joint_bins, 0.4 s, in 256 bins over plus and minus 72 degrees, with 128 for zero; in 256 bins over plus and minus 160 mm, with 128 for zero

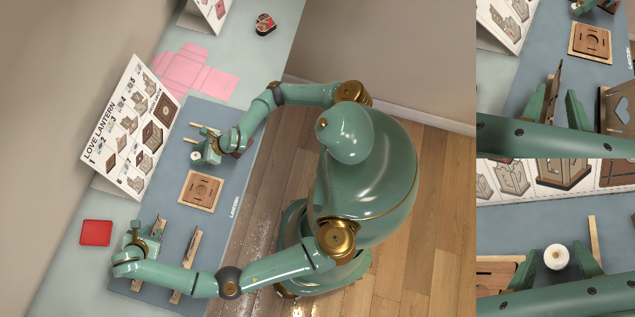R joints 65 21 -65 108 51 -107 -83, 590 -54 838, 69 7 -72, 10 -100 0, 54. L joints 86 34 -53 43 -116 119 -128, 645 267 903, -6 -69 -72, -100 9 0, 32. Torso joints 220. Camera 357 620 2299, 5 -43 -90, -98 -21 4

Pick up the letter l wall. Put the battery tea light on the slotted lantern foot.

128 128 128 128 128 127 128 125 128 128 128 128 128 128 128 74 128
